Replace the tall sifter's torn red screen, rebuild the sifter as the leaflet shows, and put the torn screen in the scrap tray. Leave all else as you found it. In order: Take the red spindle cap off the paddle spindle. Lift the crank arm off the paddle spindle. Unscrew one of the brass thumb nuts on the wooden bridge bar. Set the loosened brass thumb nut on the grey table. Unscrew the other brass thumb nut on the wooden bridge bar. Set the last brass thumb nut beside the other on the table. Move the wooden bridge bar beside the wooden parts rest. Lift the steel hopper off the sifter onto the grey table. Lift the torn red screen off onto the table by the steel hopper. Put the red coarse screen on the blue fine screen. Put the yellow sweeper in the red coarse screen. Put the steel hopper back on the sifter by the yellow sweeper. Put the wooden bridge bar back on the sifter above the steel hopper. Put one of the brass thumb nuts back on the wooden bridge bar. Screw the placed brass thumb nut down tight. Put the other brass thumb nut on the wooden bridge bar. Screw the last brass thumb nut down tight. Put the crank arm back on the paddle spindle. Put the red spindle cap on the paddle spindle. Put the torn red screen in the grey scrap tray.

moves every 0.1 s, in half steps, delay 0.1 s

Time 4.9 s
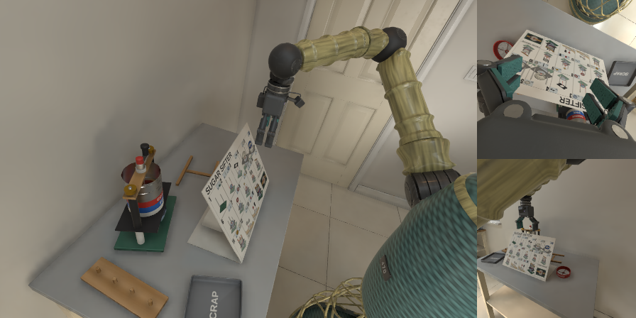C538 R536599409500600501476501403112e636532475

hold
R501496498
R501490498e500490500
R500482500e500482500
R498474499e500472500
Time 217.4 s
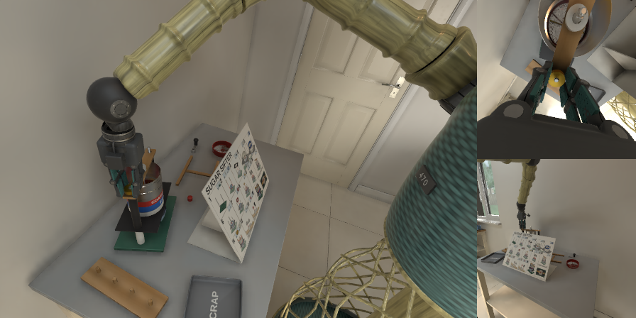C538 R447615354500600499600500494025e527490415

R499500497501616498500
R499500497501618498500
R499500497500620500500e501464439
R499500497500620500500
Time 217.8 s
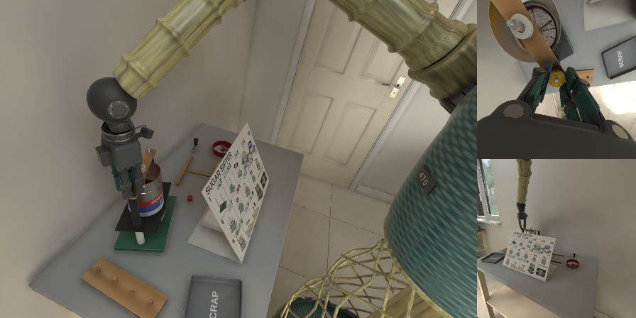C538 R447615354500600499561499421025e527482405

R499500497501620498500
R499500497501620498500e503470429
R499500497500622500500
R501500498502620501500
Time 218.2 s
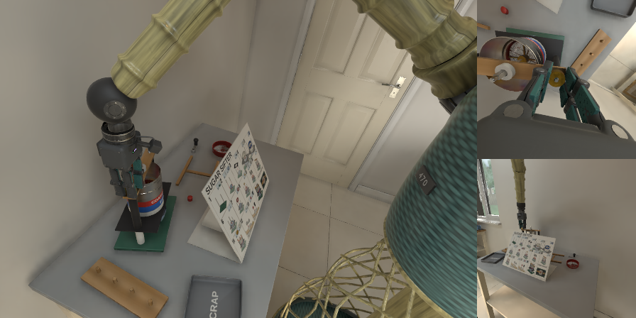C538 R447615354500600499477499403025e528475391

R501500498501620498500e504482423
R501500498501620498500
R501500498501620498500e507488422
R501500498503614499500
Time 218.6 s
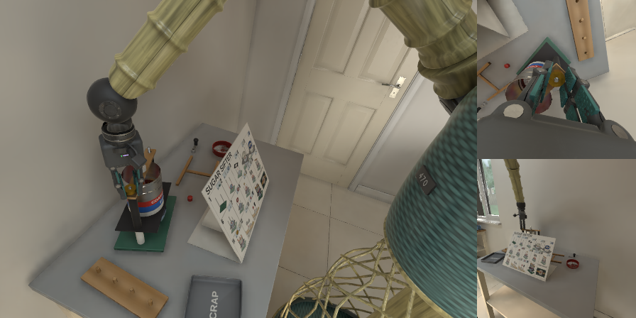C538 R447615354500600499409500459025e529471376

R501500498503604499500
R501500498501594498500e506500445
R500500500500568500500e503502473
R500500500500532500500
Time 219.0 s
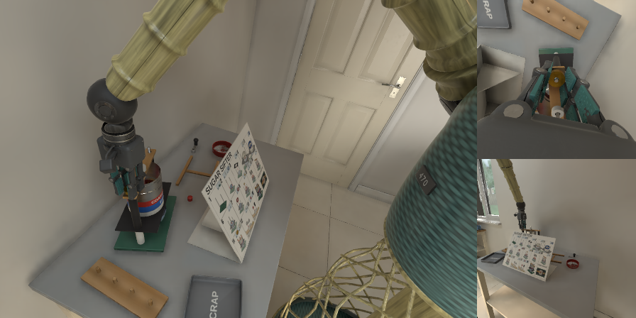C538 R447615354500600500407500536025e530470361

hold
hold
R501500498500500500510
hold
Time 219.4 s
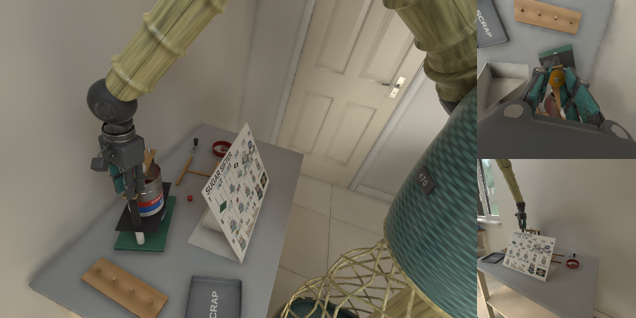C538 R447615354500600500413500549025e530470360

R500500500
hold
R500500500500492500500
R500500500500450500500
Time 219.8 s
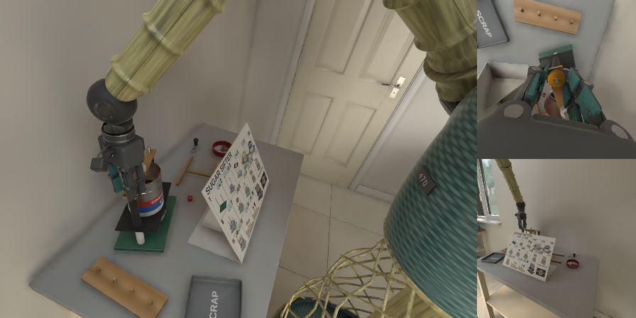C538 R447615354500600500413500549035e530470360

R500500500500408500500
R499500502500386500500e492504575
R500500500500382500500
R500498500500384500500e493512578
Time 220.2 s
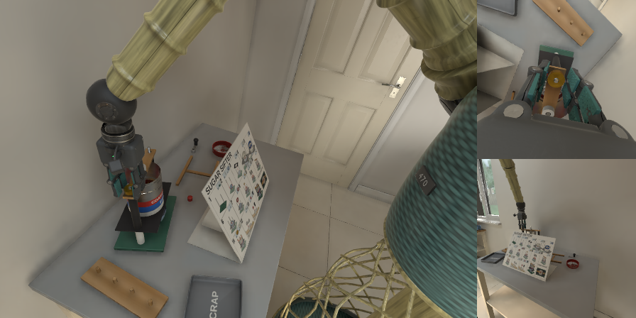C538 R447615354500600500400500493035e529470370

R501498498499382502500
R500498500499384502500
R502502501502384501500e495524572
R500500500502384501500
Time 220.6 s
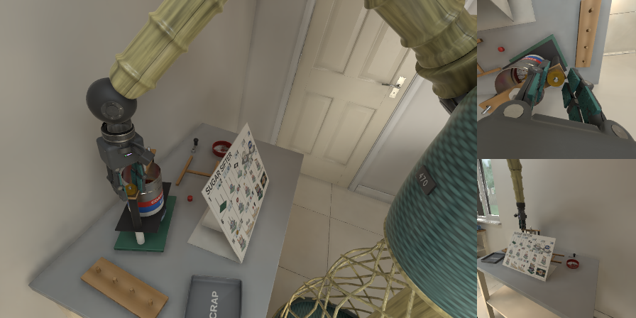C538 R447615354500600500442500418035e528473386

R498500499500384500500
R500500500500384500500
R500500500500382500500e497536565
R501500498500382500500
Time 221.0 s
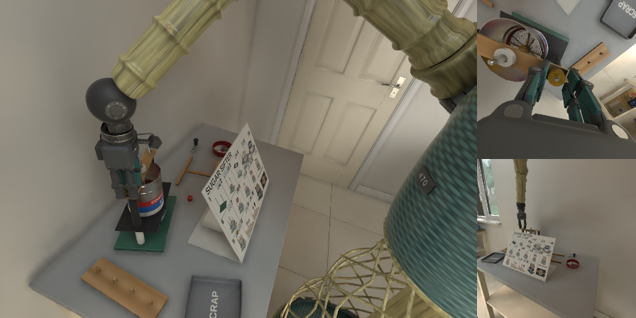C538 R447615354500600500525500403035e527479400

R500500500500384500500
R500500500500386500500e499540552
R501500498500388500500
R500500500500390500500
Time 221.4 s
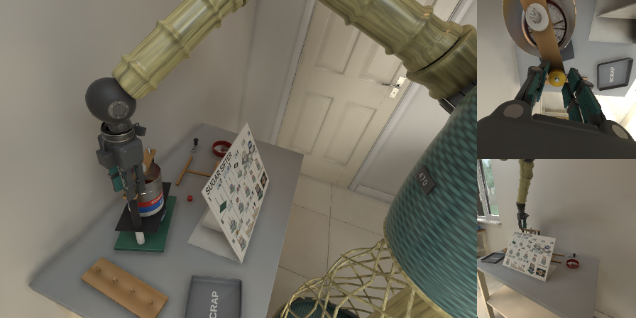C538 R447615354500600500591500458035e527488412

R500502500500390500500e500538538
R501500498499390502500e499542540
R500502500499392502500e501548542
R500500500500394500500
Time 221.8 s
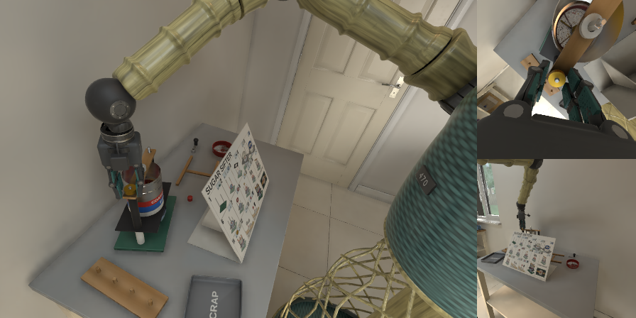C538 R447615354500600500592500539035e527496421

R500500500500394500500e501532523
R499500497500394500500e503532524
R501500498502394501500
R500500500499392502500e501526517
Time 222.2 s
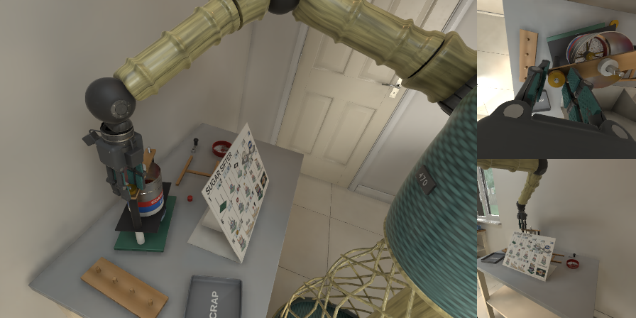C538 R447615354500600500537500593035e527504427

R500500500500392500500e505556535
R502502501500402500487e506598551
R499502502500438500500e506580538
R499502504500478500500
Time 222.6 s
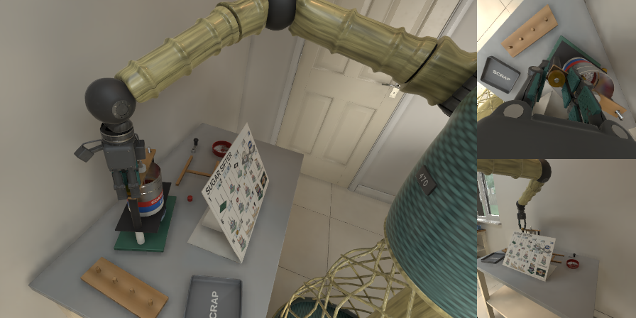C538 R447615353500600500460500592031e528516433

hold
hold
R498502499500502500495
hold
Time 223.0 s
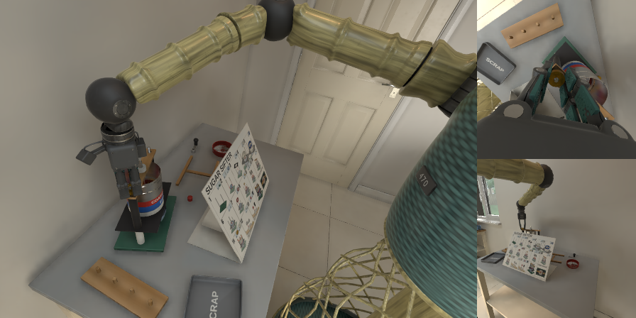C538 R447615354500600500451500587025e528520435

hold
R497502501500544500500e500498500
R497502501500586500500
R497502501500602500500e501482496
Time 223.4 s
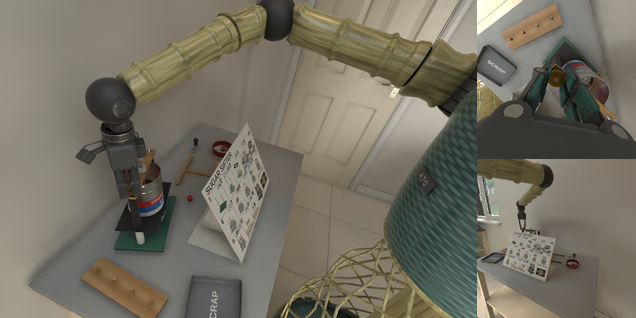C538 R447615354501600500462500592025e528520435

R497502501500604500500e499488496
R497502501500606500500
R498502499500606500500e499480491
R498502499502604501500e499484491
